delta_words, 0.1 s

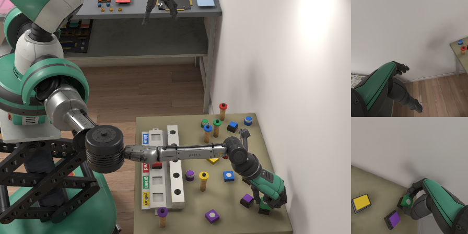R 267 919 652, 2 100 -6, 97 -3 -22, 24, tips 15 26 124, 23 65 125, 6 65 125, -10 43 57, -22 42 51. L -51 673 1258, 0 100 0, -91 0 -42, 96, tips 15 12 123, 21 -106 124, 4 -106 125, -13 -107 122, -28 -104 102. Base. Camera 960, 1 67 74, 100 -1 0

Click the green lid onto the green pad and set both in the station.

R down 10 near 1 tipaway 0 close 15t504537485i498483494m499482491r500500499l501499501 L right 0 B500500500
